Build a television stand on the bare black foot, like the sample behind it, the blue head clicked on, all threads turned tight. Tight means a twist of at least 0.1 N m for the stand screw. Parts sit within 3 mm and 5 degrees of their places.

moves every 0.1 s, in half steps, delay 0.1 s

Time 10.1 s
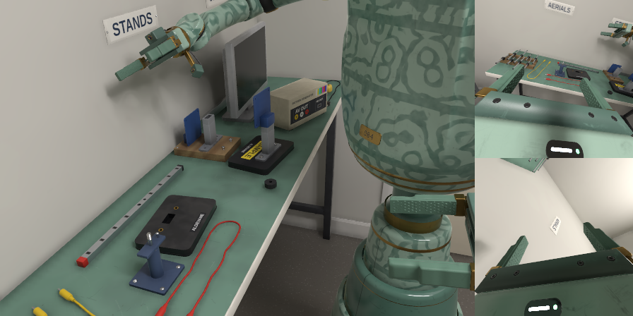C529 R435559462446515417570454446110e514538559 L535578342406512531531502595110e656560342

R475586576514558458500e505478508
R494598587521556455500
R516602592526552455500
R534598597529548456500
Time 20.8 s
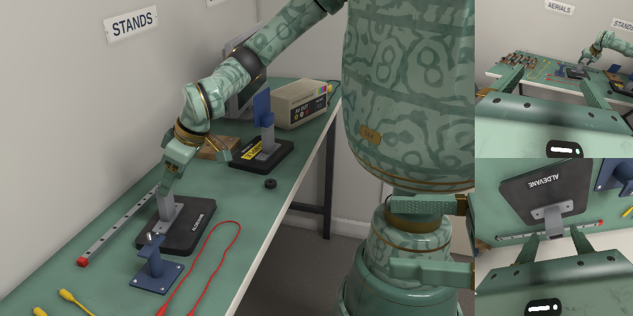C529 R453615435457590512472499404062e495571499 L535578342406512531531502595110e657560342

R513486554493518493500
R511496573492524491500
R511506595491528489500
R512512604490530488500
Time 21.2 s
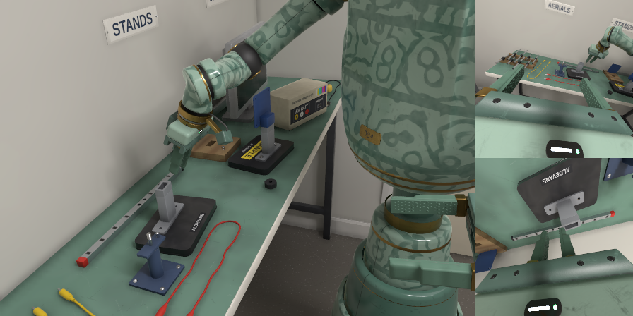C529 R456611443462592512462497407022e496570508 L535578342406512531531502595110e657560342

R516516611489532486500
R519518611489532486500
R520520609489532486500
R523520606489532486500
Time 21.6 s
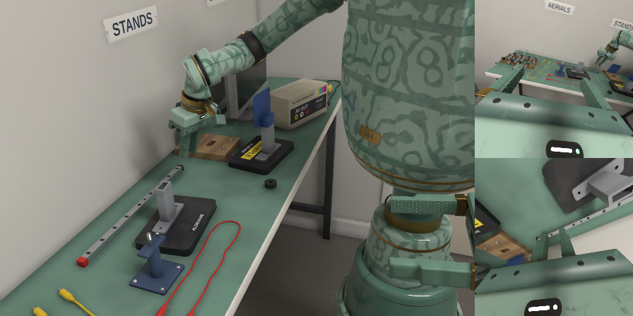C529 R459614469475596511440494420022e501566529 L535578342406512531531502595110e657560342

R527520606490530488500
R532522605490530488500
R536522605489530486500
R539522598489530486500
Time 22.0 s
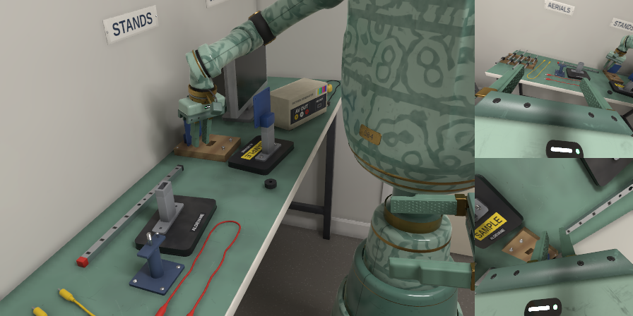C529 R465619491487599508422495437022e510556548 L535578342406512531531502595110e657560342

R542522592491528487500
R540520581494524490500
R533516562493520493500
R522510543494514494500
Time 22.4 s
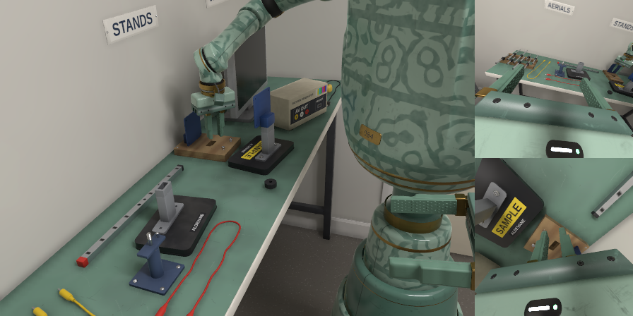C529 R473624511497600502411498454022e517539561 L535578342406512531531502595110e657560342

R512504523
R504502507
hold
hold
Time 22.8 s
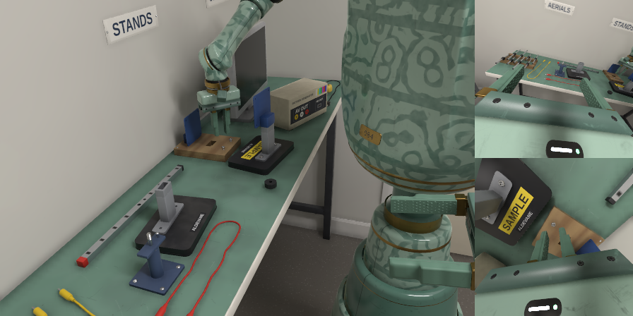C529 R476625517499600500408499460022e518532563 L535578342406512531531502595110e657560342

R500516500
R503534501499500498500
R503542501
R500540500
